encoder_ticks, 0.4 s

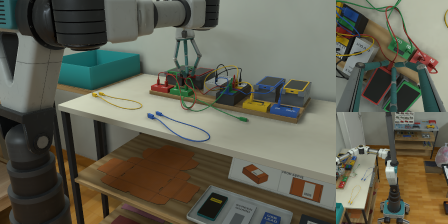R joints 97 17 -89 72 85 -98 -35, 716 -90 93, 0 -14 -99, -1 99 -14, 16, tips 0 -17 199, 8 10 198, -6 11 196. Torso joints 273. Base. Camera -380 -700 403, 78 51 -36, 55 -84 0
3149,2240,1041,2870,3019,928,1646,16,0,-17,199,8,10,198,-6,11,196,273,0,0,2048

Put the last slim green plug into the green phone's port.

3206,2239,1054,2868,3061,882,1645,38,0,-26,199,21,14,199,-21,13,199,272,0,0,2048
